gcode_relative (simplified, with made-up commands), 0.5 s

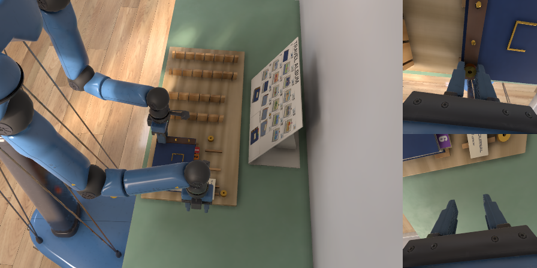R 514 -202 100, 0 0 -100, 100 -6 0, 48. L 373 86 77, 0 0 -100, -13 -99 0, 21. Base. Camera 545 -805 1399, -2 57 -82, 100 4 0

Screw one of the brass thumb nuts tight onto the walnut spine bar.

T2 G91 G1 X0.2 Y0.0 Z0.7 A0.2 B0.0 C11.3 S31.5
